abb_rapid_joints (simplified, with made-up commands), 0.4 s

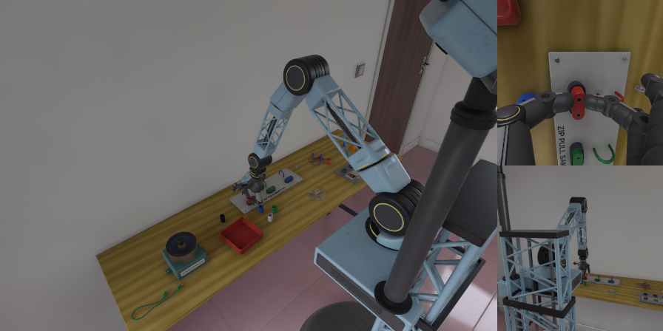R joints 0 48 6 112 1 6 4, 724 70 43, 23 9 -97, 97 -4 23, 12, tips 0 -20 158, 30 96 176, 0 15 161, -30 95 176. Torso joints 587. Base. Camera -171 717 1051, 65 -48 -59, -62 -79 -5
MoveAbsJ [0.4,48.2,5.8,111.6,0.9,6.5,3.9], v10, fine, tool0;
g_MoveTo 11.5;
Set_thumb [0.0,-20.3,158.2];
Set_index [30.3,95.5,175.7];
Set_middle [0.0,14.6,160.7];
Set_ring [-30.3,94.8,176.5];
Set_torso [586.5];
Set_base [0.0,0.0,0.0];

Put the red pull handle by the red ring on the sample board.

MoveAbsJ [-10.2,49.1,-3.7,110.9,1.4,6.7,7.7], v150, fine, tool0;
g_MoveTo 0.0;
Set_thumb [0.0,-13.1,154.6];
Set_index [30.3,95.6,175.7];
Set_middle [0.0,2.9,154.4];
Set_ring [-30.3,94.7,176.5];
